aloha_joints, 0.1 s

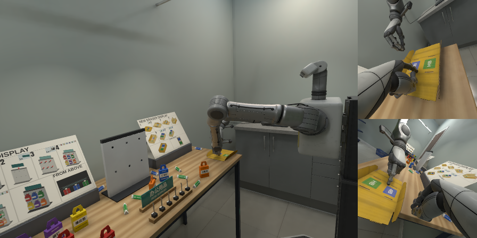R joints 58 42 -44 73 107 -58 -52, 756 -142 60, 7 30 -95, 24 92 31, 0, tips 18 45 134, 26 54 135, 7 53 135, -11 44 69. L joints 96 44 -128 102 10 -8 97, 630 44 9, 1 -2 -100, -57 82 -2, 0, tips 27 -86 102, 31 -118 131, 5 -43 70, -11 -40 63. Torso joints 706. Base. Camera 5 1235 553, 62 -76 -17, -78 -62 -7
[1.683, 0.768, -2.240, 1.774, 0.166, -0.139, 1.695, 0.00, 0.027, -0.086, 0.102, 0.031, -0.118, 0.131, 0.005, -0.043, 0.070, -0.011, -0.040, 0.063, 1.013, 0.737, -0.772, 1.266, 1.870, -1.020, -0.901, 0.00, 0.018, 0.045, 0.134, 0.026, 0.054, 0.135, 0.007, 0.053, 0.135, -0.011, 0.044, 0.069, 0.706, 0.000, 0.000, 0.000]

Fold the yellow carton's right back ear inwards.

[1.702, 0.748, -2.270, 1.767, 0.186, -0.134, 1.701, 0.00, 0.028, -0.085, 0.102, 0.030, -0.111, 0.134, 0.006, -0.043, 0.070, -0.011, -0.041, 0.063, 0.991, 0.717, -0.768, 1.238, 1.869, -1.023, -0.945, 0.00, 0.018, 0.047, 0.133, 0.025, 0.052, 0.134, 0.007, 0.052, 0.134, -0.011, 0.043, 0.066, 0.706, 0.000, 0.000, 0.000]
